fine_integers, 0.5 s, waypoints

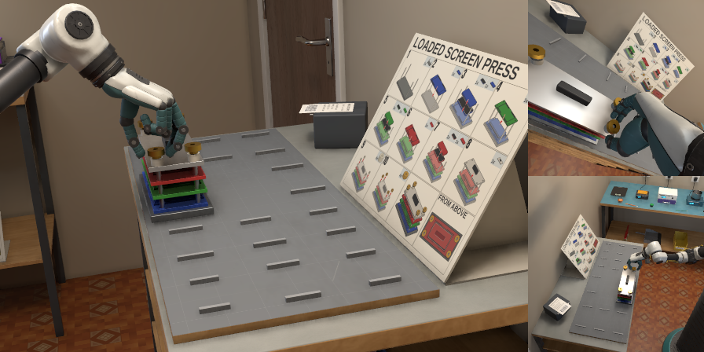R 468 -436 994, 0 0 -100, 81 -59 0, 31, tips 15 24 124, 23 70 125, 6 70 126, -10 39 64, -21 39 58. Base. Camera -192 -1424 1327, 64 70 -32, 73 -68 -7
46772,-43621,99361,-27940,-14248,-4,3145,1483,2391,12401,2338,7025,12513,645,7047,12550,-977,3908,6372,-2119,3907,5844,0,0,0

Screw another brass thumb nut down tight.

46813,-43528,99352,-27880,-14379,17,2080,1483,2789,12401,2337,6127,12513,645,6447,12550,-977,4031,6524,-2085,3939,5898,-12,12,2
